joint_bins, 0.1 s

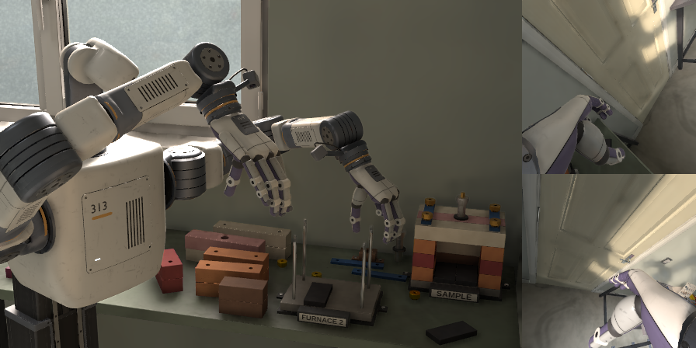R joints 126 16 -80 100 -89 100 -96, 449 26 485, 0 0 -100, 100 0 0, 96, tips 15 -12 123, 21 106 124, 4 106 125, -13 107 122, -28 104 102. L joints 91 100 -74 123 86 -71 24, 419 434 297, -1 -2 -100, -100 2 1, 64, tips 16 -7 125, 24 -86 126, 6 -86 125, -10 -41 66, -21 -39 60. Torso joints 701. Base. Camera 1221 -875 896, -62 73 -30, 76 65 0

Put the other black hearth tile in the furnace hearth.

128 128 128 128 128 128 128 255 128 128 128 128 128 128 128 128 128 128 128 128 128 128 128 123 128 122 118 132 139 111 131 128 128 128 128 129 128 128 128 128 128 128 128 128 128 128 128 128 128 128
